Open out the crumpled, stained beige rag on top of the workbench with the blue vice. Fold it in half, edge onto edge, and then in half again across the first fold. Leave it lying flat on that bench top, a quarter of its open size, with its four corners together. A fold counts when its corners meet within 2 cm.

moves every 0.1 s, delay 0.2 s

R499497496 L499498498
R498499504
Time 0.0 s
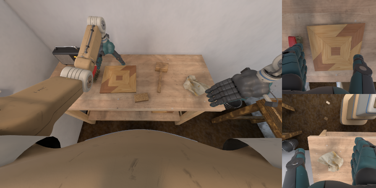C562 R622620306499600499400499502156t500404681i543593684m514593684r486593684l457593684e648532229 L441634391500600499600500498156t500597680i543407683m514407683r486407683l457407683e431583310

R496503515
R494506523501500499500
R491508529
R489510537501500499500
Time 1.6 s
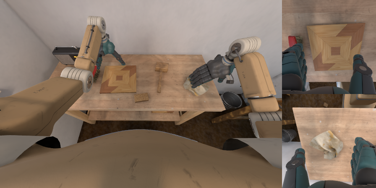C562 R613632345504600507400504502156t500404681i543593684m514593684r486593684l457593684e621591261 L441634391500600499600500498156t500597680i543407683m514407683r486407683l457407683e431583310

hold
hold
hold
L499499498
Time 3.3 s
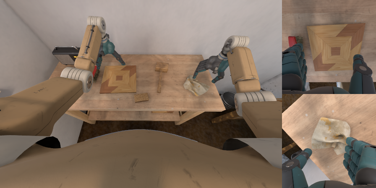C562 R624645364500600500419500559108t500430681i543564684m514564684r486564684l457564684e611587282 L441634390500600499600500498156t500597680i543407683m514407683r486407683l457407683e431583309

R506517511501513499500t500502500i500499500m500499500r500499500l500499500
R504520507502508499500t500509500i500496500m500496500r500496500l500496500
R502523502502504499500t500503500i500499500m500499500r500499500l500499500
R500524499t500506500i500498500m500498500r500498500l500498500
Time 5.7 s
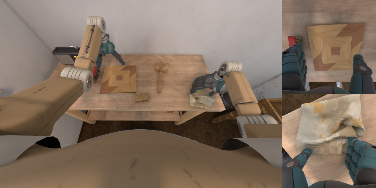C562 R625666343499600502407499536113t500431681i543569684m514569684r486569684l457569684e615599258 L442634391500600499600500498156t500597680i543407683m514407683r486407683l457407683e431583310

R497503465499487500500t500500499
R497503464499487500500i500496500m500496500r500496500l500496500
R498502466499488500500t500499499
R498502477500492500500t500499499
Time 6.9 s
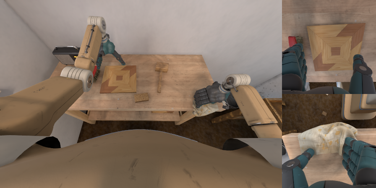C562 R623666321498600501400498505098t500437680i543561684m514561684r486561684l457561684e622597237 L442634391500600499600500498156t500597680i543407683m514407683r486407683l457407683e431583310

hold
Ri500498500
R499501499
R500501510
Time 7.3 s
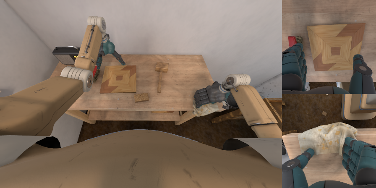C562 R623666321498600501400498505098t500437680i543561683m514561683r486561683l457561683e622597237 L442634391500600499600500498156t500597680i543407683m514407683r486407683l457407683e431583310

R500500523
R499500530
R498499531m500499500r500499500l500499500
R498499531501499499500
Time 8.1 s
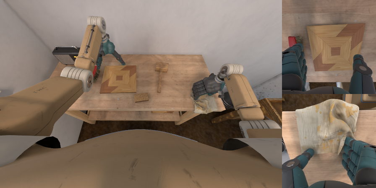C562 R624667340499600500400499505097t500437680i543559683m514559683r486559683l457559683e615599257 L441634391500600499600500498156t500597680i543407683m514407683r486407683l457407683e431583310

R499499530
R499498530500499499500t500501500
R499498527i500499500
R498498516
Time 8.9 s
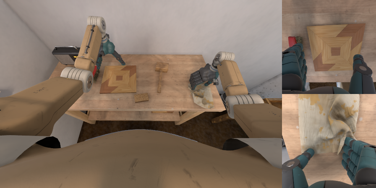C562 R624667361499600499400499503096t500437680i543559683m514559683r486559683l457559683e606593280 L441634390500600499600500498156t500597680i543407683m514407683r486407683l457407683e431583309

hold
R498481496501500499500t500500501i500500501m500500501r500500501l500500501
R497464491t500489503i500510502m500510502r500510502l500510502
R495460483501500499500t500478503i500523502m500523502r500523502l500523502
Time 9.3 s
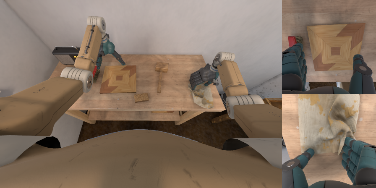C562 R624667361499600500400499504095t500437680i543558683m514558683r486558683l457558683e606593280 L441634390500600499600500498156t500597680i543407683m514407683r486407683l457407683e431583309

R492467475t500473501i500527501m500527501r500527501l500527501
R490472467t500475498
R489477462i500511499m500511499r500511499l500511499
R488479459499499500500i500508498m500508498r500508498l500508498
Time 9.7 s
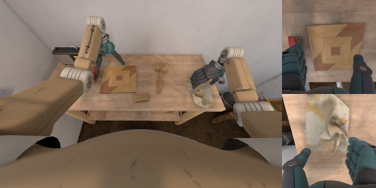C562 R622652355501600501400500503133t500420683i543578686m514578686r486578686l457578686e613594270 L441634390500600499600500498156t500597680i543407683m514407683r486407683l457407683e431583309

R488480459
R487479458i500504499m500504499r500504499l500504499
R487479459
R488480459499499501500
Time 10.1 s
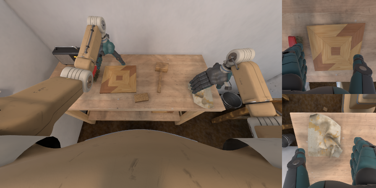C562 R617643338501600502400501503156t500404681i543591684m514591684r486591684l457591684e621594255 L441634391500600499600500498156t500597680i543407683m514407683r486407683l457407683e431583310

R489481461
R493487475
R497494491
hold
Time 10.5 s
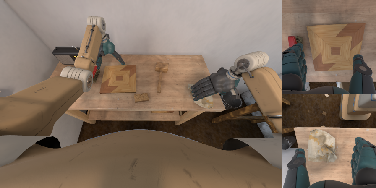C562 R611635321501600502400501502156t500403680i543593684m514593684r486593684l457593684e631586241 L441634391500600499600500498156t500597680i543407683m514407683r486407683l457407683e431583310

hold
hold
hold
R500497496
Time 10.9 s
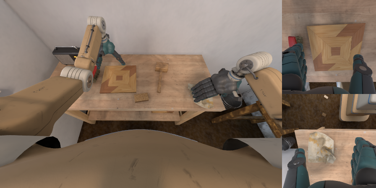C562 R611634319500600501400500502156t500403680i543593684m514593684r486593684l457593684e632585240 L441634391500600499600500498156t500597680i543407683m514407683r486407683l457407683e431583310

R500497496
hold
hold
R489503516504498498500t500502500i500498500m500498500r500498500l500498500
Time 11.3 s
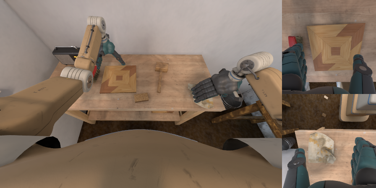C562 R611634319500600501400500502156t500403680i543593684m514593684r486593684l457593684e633584239 L441634391500600499600500498156t500597680i543407683m514407683r486407683l457407683e431583310

R479507533507495497500t500508500i500492500m500492500r500492500l500492500
R474509541508494496500t500512500i500488500m500488500r500488500l500488500
R473508542507494496500t500510499i500489499m500489499r500489499l500489499
R474508541504495498500t500509499i500489500m500489500r500489500l500489500
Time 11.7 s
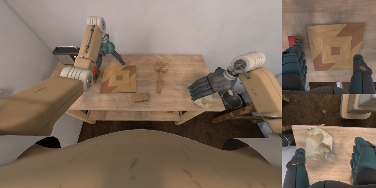C562 R607636326502600506400502499156t500406681i543590684m514590684r486590684l457590684e625592245 L441634391500600499600500498156t500597680i543407683m514407683r486407683l457407683e431583310

R475508541501495500500t500509499i500489500m500489500r500489500l500489500
R477510538498495503500t500510499i500495500m500495500r500495500l500495500
R480512534496495507500t500503500i500496500m500496500r500496500l500496500
R487517525494496512500t500504500
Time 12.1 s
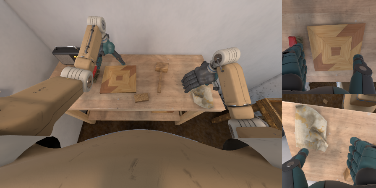C562 R597641345504599511401505491132t500418681i543576684m514576684r486576684l457576684e607604260 L441634391500600499600500498156t500597680i543407683m514407683r486407683l457407683e431583310

R493521516493497515500
R498524507494499515500t500510501i500496500m500496500r500496500l500496500
R501525501495500513500t500500499i500501500m500501500r500501500l500501500
R501526498498500508500t500507501i500497500m500497500r500497500l500497500
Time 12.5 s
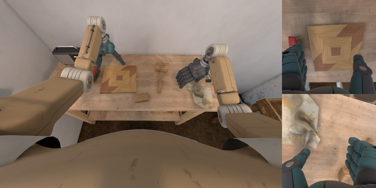C562 R590649356487599501402487484123t500424681i543572684m514572684r486572684l457572684e601601274 L442634390500600499600500498156t500597680i543407683m514407683r486407683l457407683e431583309

R500524498t500498500i500501500m500501500r500501500l500501500
R499513498501500500500t500498500
R499502499i500501500m500501500r500501500l500501500
Rt500498499
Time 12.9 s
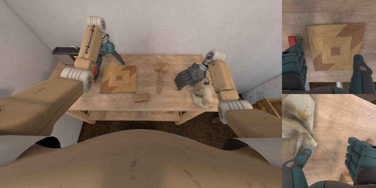C562 R590661357474597496405474485117t500428681i543571684m514571684r486571684l457571684e600600276 L441634390500600499600500498156t500597680i543407683m514407683r486407683l457407683e431583309

Rt500498499
Rt500498499
R500500498
Rt500497500
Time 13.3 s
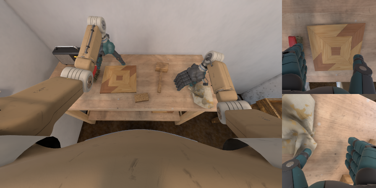C562 R591662357475597496404475485119t500427681i543571684m514571684r486571684l457571684e600600276 L442634391500600499600500498156t500597680i543407683m514407683r486407683l457407683e431583310

R500499498
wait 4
R493499502
R482499511
R473499518
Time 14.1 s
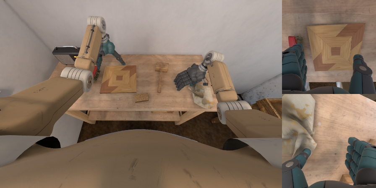C562 R590662357475597496404475485120t500425680i543571684m514571684r486571684l457571684e600600276 L442634391500600499600500498156t500597680i543407683m514407683r486407683l457407683e431583309

R469499520499500502500
R469498519t500501500
R470498518
R477499513t500502500
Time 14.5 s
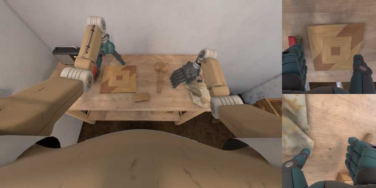C562 R581662364475597496404475485122t500423680i543571684m514571684r486571684l457571684e593599284 L442634391500600499600500498156t500597680i543407683m514407683r486407683l457407683e431583309

R489499505t500502500
R497498499t500502500
Rt500502500
Rt500502500
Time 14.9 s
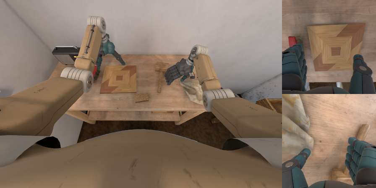C562 R573662370475597495404474485121t500424680i543571684m514571684r486571684l457571684e586597289 L442634390500600499600500498156t500597680i543407683m514407683r486407683l457407683e432583309

Rt500502500
hold
R500487496502500492500
R501473492504501482500
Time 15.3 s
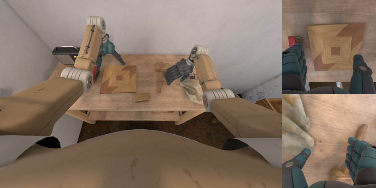C562 R572661370474596495405474485120t500426680i543571684m514571684r486571684l457571684e586597289 L442634390500600499600500498156t500597680i543407683m514407683r486407683l457407683e431583309

R505468485506501481500t500500501
R512472477507501486500
R520478470507502491500t500499500
R526483465506502496500
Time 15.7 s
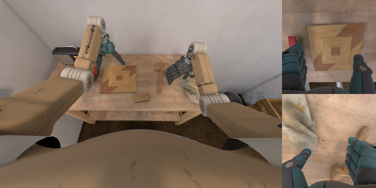C562 R574653367493600501401494485119t500426680i543571684m514571684r486571684l457571684e583602284 L442634390500600499600500498156t500597680i543407683m514407683r486407683l457407683e431583309

R528485463505502498500
R529485462505502498500
R528485462503502499500
R528485462500502500500
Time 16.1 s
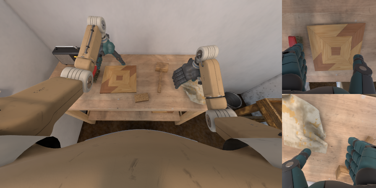C562 R585645353502599512401504488120t500426680i543571684m514571684r486571684l457571684e592609268 L442634390500600499600500498156t500597680i543407683m514407683r486407683l457407683e431583309

R528484463497502500500
R528484463496502500500
R528484463495502500500
R528484464495502501500
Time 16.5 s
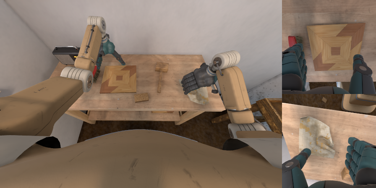C562 R597639337504599514401505491120t500425680i543571684m514571684r486571684l457571684e611604252 L442634391500600499600500498156t500597680i543407683m514407683r486407683l457407683e431583310

R518488475
R507494489
hold
R498498500
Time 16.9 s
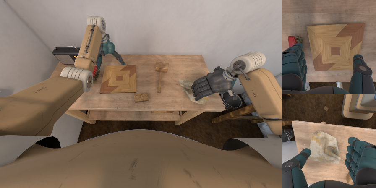C562 R607634324503600509400504493120t500425680i543571684m514571684r486571684l457571684e628589241 L441634391500600499600500498156t500597680i543407683m514407683r486407683l457407683e431583310

R499498500499501499500t500498500i500502500m500502500r500502500l500502500
R504501505499512500500t500493500i500508500m500508500r500508500l500508500
R508505512498525502500t500487500i500512500m500512500r500512500l500512500
R509507516497532503500t500484500i500511500m500511500r500511500l500511500
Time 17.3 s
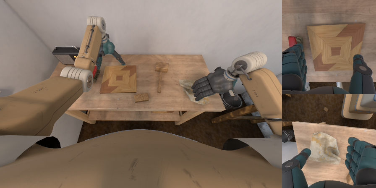C562 R608634323503600508400504494120t500425680i543572684m514572684r486572684l457572684e629589241 L441634391500600499600500498156t500597680i543407683m514407683r486407683l457407683e431583310

R509506518497533502500t500488502i500510501m500510501r500510501l500510501
R509506518498533501500
R509506517498532501500t500496501i500507500m500507500r500507500l500507500
R509506517499532501500t500495499i500506499m500506499r500506499l500506499
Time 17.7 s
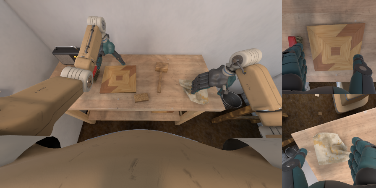C562 R611638331502600502407501537149t500411681i543585684m514585684r486585684l457585684e624592250 L441634391500600499600500498156t500597680i543407683m514407683r486407683l457407683e431583310

R510506517501532500500
R509507516501532500500
R509508516501531500500
R508513514501528499500
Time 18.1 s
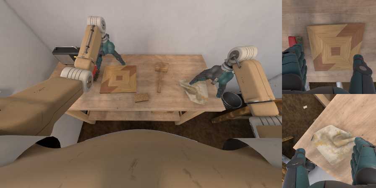C562 R616641339500600499437501578156t500404681i543593684m514593684r486593684l457593684e621593258 L441634391500600499600500498156t500597680i543407683m514407683r486407683l457407683e431583309

R507520510501523499500
R504527505502514499500
R503532499502507499500
R503531493
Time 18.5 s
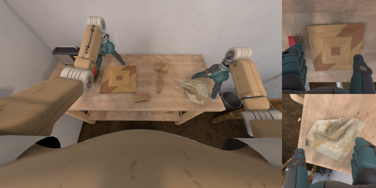C562 R620648345500600499475501597156t500403680i543593684m514593684r486593684l457593684e617594263 L441634391500600499600500498156t500597680i543407683m514407683r486407683l457407683e431583309

R503525489502500500500
R503518488
R504512488
R502506492
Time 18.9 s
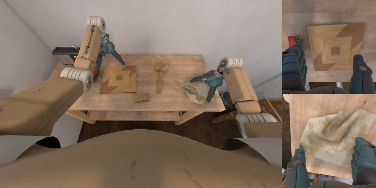C562 R622662344500600500482500598156t500403680i543593684m514593684r486593684l457593684e614598260 L441634390500600499600500498156t500597680i543407683m514407683r486407683l457407683e431583309

R500501496
hold
hold
hold
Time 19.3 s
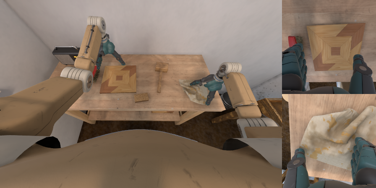C562 R623666341500600501481499598156t500403680i543593684m514593684r486593684l457593684e614599257 L441634391500600499600500498156t500597680i543407683m514407683r486407683l457407683e431583310

hold
hold
R499498499
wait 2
R499498499
R499499499
R499500499
R499501499
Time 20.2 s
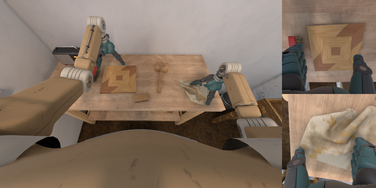C562 R623666341500600501481499598156t500403680i543593684m514593684r486593684l457593684e614599257 L441634391500600499600500498156t500597680i543407683m514407683r486407683l457407683e431583309

R499501499
Rt500501500
hold
hold
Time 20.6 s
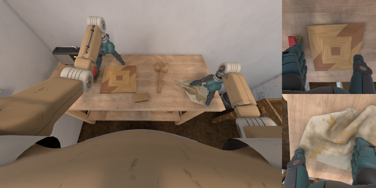C562 R623667341500600500481500598156t500403680i543593684m514593684r486593684l457593684e614600258 L441634391500600499600500498156t500597680i543407683m514407683r486407683l457407683e431583310

R499500497500497500500t500502501
R499500494500491500500
R498500491501486500500
R498500489501483500500t500502501
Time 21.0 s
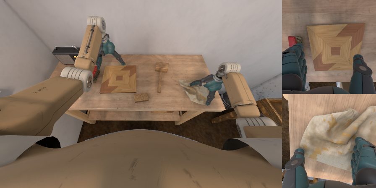C562 R623667341500600500478500597156t500403680i543594683m514594683r486594683l457594683e614600258 L441634391500600499600500498156t500597680i543407683m514407683r486407683l457407683e431583310

R498501488500483500500
R498500489501483500500t500503501
R498500489501483500500
R498501489501483500500
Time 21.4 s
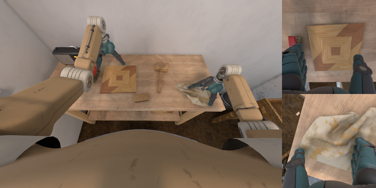C562 R622667337500600500455500589156t500403680i543594683m514594683r486594683l457594683e615600254 L441634391500600499600500498156t500597680i543407683m514407683r486407683l457407683e431583310

R498501489501483500500
R498501487501483501500
R498501485500483501500t500501501
R498501483500483501500
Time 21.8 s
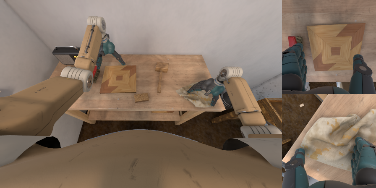C562 R622667333500600501434500575156t500404680i543594683m514594683r486594683l457594683e616600250 L442634391500600499600500498156t500597680i543407683m514407683r486407683l457407683e431583310

R498501482501483501500
R498501481501483500500
R497501481500483501500t500501500
R498501481500483501500
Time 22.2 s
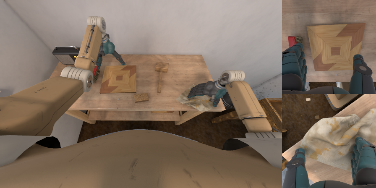C562 R621667327500600501417500555156t500404681i543594683m514594683r486594683l457594683e618600244 L442634391500600499600500498156t500597680i543407683m514407683r486407683l457407683e431583310

R498501481500483501500
R498501480500483501500i500499500
R498501483500486501500
R499501490500493501500t500500501
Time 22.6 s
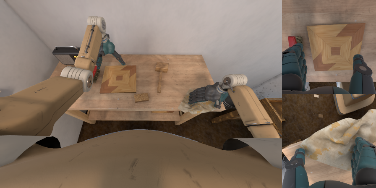C562 R620667320500600501405500532156t500404680i543594683m514594683r486594683l457594683e620599237 L442634391500600499600500498156t500597680i543407683m514407683r486407683l457407683e431583310

R499501495
hold
Rm500499500
hold
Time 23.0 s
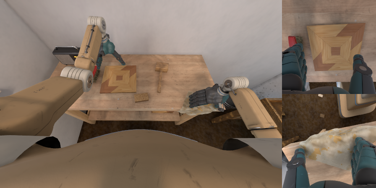C562 R620667317499600501403499522156t500403680i543593683m514593683r486593683l457593683e621598233 L441634391500600499600500498156t500597680i543407683m514407683r486407683l457407683e431583310

hold
hold
hold
hold
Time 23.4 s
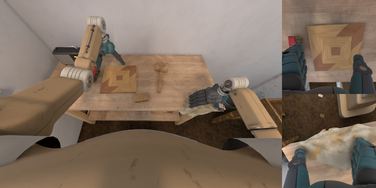C562 R620667317499600501403499522156t500403680i543593683m514593683r486593683l457593683e621598233 L441634391500600499600500498156t500597680i543407683m514407683r486407683l457407683e431583310

hold
Rt500502500
hold
R500501498
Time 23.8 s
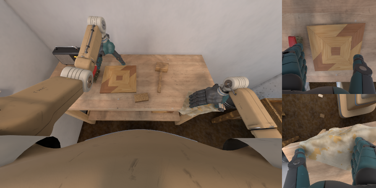C562 R620667317499600501403499522156t500403680i543593683m514593683r486593683l457593683e621598233 L441634391500600499600500498156t500597680i543407683m514407683r486407683l457407683e431583310

R503501504500505501500
R507500513500512501500t500503501
R510500518500516501500
R511500518500517501500
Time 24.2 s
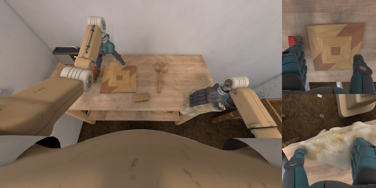C562 R621667319499600500404499528156t500403680i543593683m514593683r486593683l457593683e621598234 L442634391500600499600500498156t500597680i543407683m514407683r486407683l457407683e431583310

R511500516501517501500t500502501
R511500514501516501500m500499500
R511500512501516501500m500500501
R511500510501516500500m500500501
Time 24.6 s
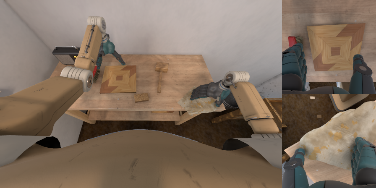C562 R626667326499600500414499551156t500404680i543593683m514593683r486593683l457593683e621598242 L442634391500600499600500498156t500597680i543407683m514407683r486407683l457407683e431583310

R512500509501517500500m500500501
R513500508501517501500t500501501m500499500
R514500506501517501500
R514500505501517500500
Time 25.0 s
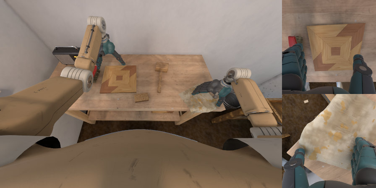C562 R631667332499600500430499571156t500404680i543594684m514594684r486594684l457594684e621596248 L442634391500600499600500498156t500597680i543407683m514407683r486407683l457407683e431583310

R513500504502516500500t500501501
R513500503502516500500
R513500503501517501500
R513500503501517501500
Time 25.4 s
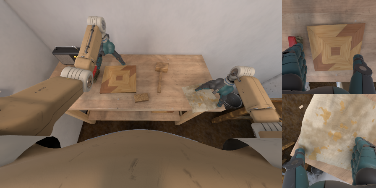C562 R638667334499600500449499586156t500403680i543593684m514593684r486593684l457593684e622594252 L441634391500600499600500498156t500597680i543407683m514407683r486407683l457407683e431583310

R509500502501512500500
hold
R500500498
hold
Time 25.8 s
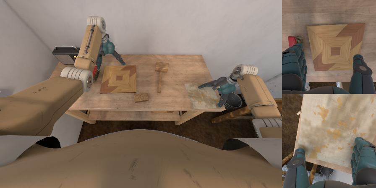C562 R642667336499600500468500595156t500403680i543593683m514593684r486593683l457593683e622592255 L441634391500600499600500498156t500597680i543407683m514407683r486407683l457407683e431583310

Rt500502501
R498487497501498500500
R496469495501494500500
R492461493501487500500t500501500
R488464490501481500500t500499500
